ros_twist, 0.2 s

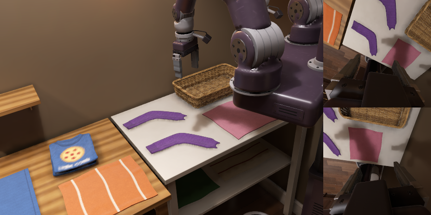R 282 -305 331, 0 0 -100, 0 -100 0, 94. L 413 23 313, 0 0 -100, 0 -100 0, 94. Base. Camera -253 873 806, 60 -61 -52, -75 -65 -10

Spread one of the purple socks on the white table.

right_twist: {linear: {x: 0.001, y: 0.005, z: 0.000}, angular: {x: 0.00, y: 0.00, z: 0.00}}
right_gripper: {position: 0.094}
left_twist: {linear: {x: 0.002, y: 0.004, z: -0.001}, angular: {x: 0.00, y: 0.00, z: 0.00}}
left_gripper: {position: 0.094}
cmd_vel: {linear: {x: 0.025, y: 0.086}, angular: {z: -0.44}}
